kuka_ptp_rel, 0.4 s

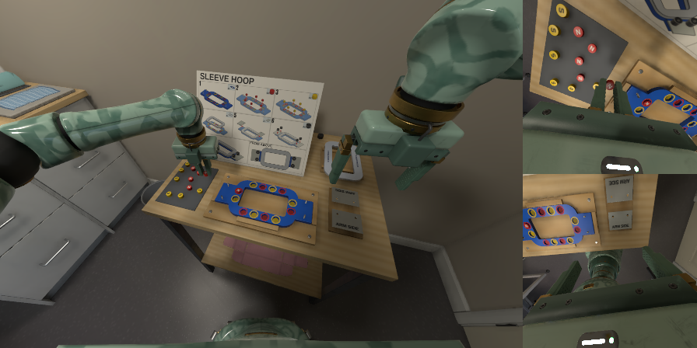R joints 129 52 -98 129 -102 110 -133, 365 -196 230, 0 0 -100, -13 -99 0, 110. L joints 95 35 -91 90 119 -104 89, 536 173 68, 1 0 -100, 0 -100 0, 14. Torso joints 291. Base. Head -1 48. Camera 164 0 474, 66 -1 -75, -1 -100 0

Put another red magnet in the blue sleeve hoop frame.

R: PTP_REL {A1 1.82, A2 18.59, A3 -5.02, A4 8.59, A5 -7.49, A6 4.61, A7 -0.25}
L: PTP_REL {A1 1.19, A2 -8.84, A3 -1.40, A4 4.82, A5 0.30, A6 0.11, A7 13.63}
L: GRIP(10.7)
SET_torso({t1 -1.3})
